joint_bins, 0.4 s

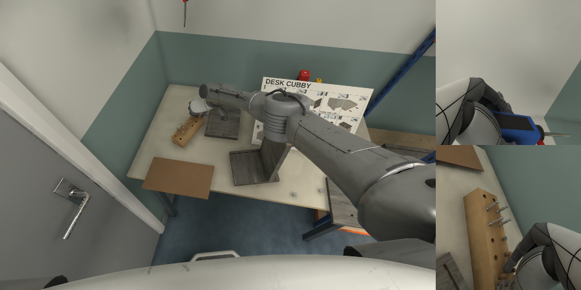R joints 65 8 -76 33 108 -29 -84, 788 24 862, 43 0 -90, 0 100 0, 5, tips 16 35 135, 17 66 136, 7 47 80, -11 43 71. L joints 117 22 -96 52 -115 76 -145, 810 14 1397, 27 60 -75, -96 21 -18, 35, tips 14 -24 133, 24 -75 136, 6 -75 136, -12 -72 132. Torso joints 898. Base. Head -5 56. Camera 130 -6 1584, 55 -5 -83, -9 -100 0

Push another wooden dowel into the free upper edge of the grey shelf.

128 128 128 128 128 128 128 16 128 128 128 128 128 128 128 128 128 128 128 128 128 128 128 128 128 128 128 49 128 128 128 128 128 128 128 128 128 128 128 128 128 128 128 128 128 128
